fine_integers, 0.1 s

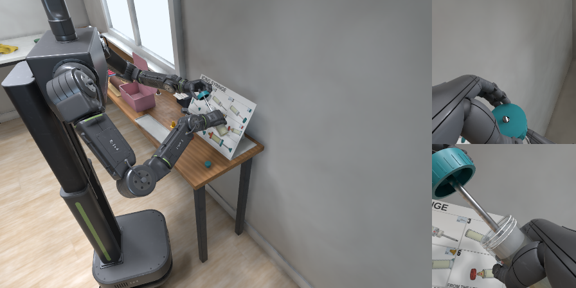R 535 -43 1095, 32 57 -76, 90 7 44, 0, tips 13 30 102, 17 47 103, 4 35 98, -11 41 100, -23 54 91. L 493 29 1193, 15 -97 -18, -90 -6 -43, 45, tips 11 -8 104, 20 -64 105, 5 -67 105, -8 -36 47, -18 -35 42. Base. Camera 283 -918 1725, 21 74 -64, 96 -27 0
53535,-4270,109537,-17839,-22197,-10426,0,1305,3013,10162,1694,4680,10319,420,3463,9824,-1054,4112,10021,-2340,5423,9076,49275,2873,119280,12133,-16404,15021,4452,1091,-837,10422,2047,-6404,10520,495,-6694,10512,-826,-3577,4689,-1847,-3482,4233,0,0,0

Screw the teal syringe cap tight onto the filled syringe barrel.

53527,-4262,109556,-17864,-22226,-10379,0,1251,5123,9371,1676,3749,9951,420,3359,9777,-1010,3939,9924,-2296,5334,9071,49694,3126,119105,12127,-16404,15031,2985,1315,-3636,9840,1877,-5071,10241,566,-5207,10116,-833,-3591,4672,-1820,-3485,4229,-31,7,1
